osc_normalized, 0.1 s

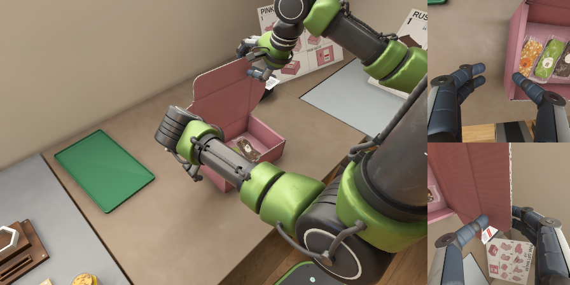R 569 -43 276, 75 0 -66, 66 0 75, 32, tips 0 -25 145, 12 23 146, -12 25 146. L 467 174 89, 14 -8 -99, -1 -100 8, 42, tips 0 30 145, 12 -29 146, -12 -29 147. Base. Camera 69 459 692, 55 -43 -72, -61 -79 1

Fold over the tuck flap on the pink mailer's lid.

[-0.015, 0.014, -0.001, -0.005, -0.015, -0.002, 0.59, 0.000, 0.011, 0.000, 0.000, -0.013, 0.000, 0.000, -0.006, 0.000, 0.000, 0.000, 0.000, 0.000, 0.000, 0.000, 0.34, 0.000, 0.000, 0.000, 0.000, 0.000, 0.000, 0.000, 0.000, 0.000, 0.000, 0.000, 0.000]
